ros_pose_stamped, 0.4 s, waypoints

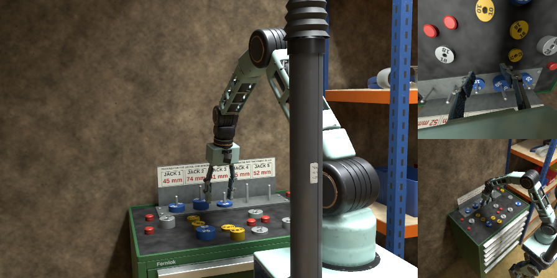R 595 103 76, 21 4 -98, -18 98 0, 70. Base. Camera -647 432 440, 96 -23 -13, -24 -97 -3
pose: {position: {x: 0.5951, y: 0.1028, z: 0.0758}, orientation: {x: -0.089, y: 0.990, z: 0.012, w: 0.105}}
gripper: {position: 0.0701}
base: {forward: 0.0000, left: 0.0000, turn_left: 0.000}

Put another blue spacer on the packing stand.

pose: {position: {x: 0.4500, y: 0.1784, z: 0.0714}, orientation: {x: -0.122, y: 0.987, z: 0.014, w: 0.102}}
base: {forward: -0.0002, left: 0.0000, turn_left: 0.000}
